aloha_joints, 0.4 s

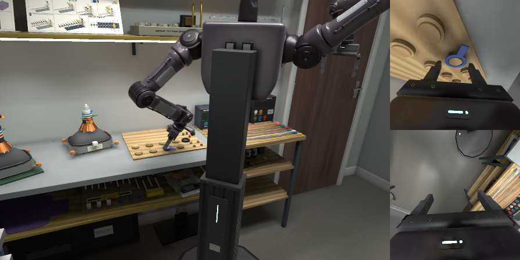R joints 27 134 -4 135 -77 46 139, 286 -362 505, 0 0 -100, 19 98 0, 110. L joints -40 34 -5 108 10 -80 116, 213 425 42, -11 48 -87, -98 -21 1, 66. Torso joints 900. Base. Camera -1006 -219 661, 87 34 -36, 38 -93 3
[-0.692, 0.595, -0.092, 1.881, 0.172, -1.390, 2.032, 0.60, 0.470, 2.345, -0.078, 2.352, -1.339, 0.809, 2.424, 1.00, 0.900, 0.000, 0.000, 0.000]

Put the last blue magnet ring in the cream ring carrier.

[-0.686, 0.597, -0.103, 1.868, 0.176, -1.379, 2.034, 0.60, 0.470, 2.345, -0.078, 2.352, -1.339, 0.810, 2.424, 1.00, 0.900, 0.000, 0.000, 0.000]
